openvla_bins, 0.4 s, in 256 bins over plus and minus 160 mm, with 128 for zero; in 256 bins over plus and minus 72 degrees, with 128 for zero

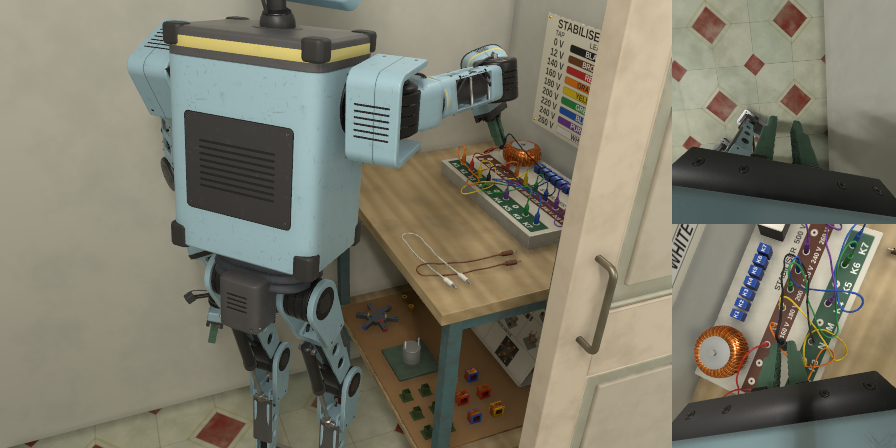R 452 -231 1742, 36 90 26, -58 43 -69, 11. L -354 321 1817, -24 85 46, -3 -48 88, 20. Base. Camera 1682, -2 -86 -52

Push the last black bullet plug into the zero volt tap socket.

130 98 177 122 83 84 1 128 128 128 128 128 128 47 128 128 128
